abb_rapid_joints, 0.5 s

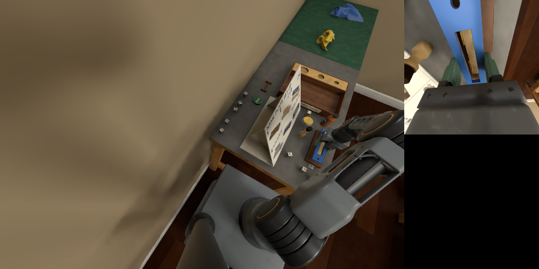R joints 20 59 82 0 40 -17, 557 -180 56, 0 -1 -100, -4 -100 1, 47. Torso joints 585. Base. Head 31 65. Camera -8 198 791, 36 22 -90, 52 -86 0
MoveAbsJ [19.8,58.8,81.6,-0.5,39.6,-17.1], vmax, fine, tool0;
g_MoveTo 47.1;
Set_torso [585.1];
Set_base [0.0,0.0,0.0];
Set_head [31.2,64.8];

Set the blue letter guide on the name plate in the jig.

MoveAbsJ [20.0,60.8,79.1,-0.5,40.2,-17.4], vmax, fine, tool0;
g_MoveTo 38.3;
Set_base [0.1,0.0,0.0];
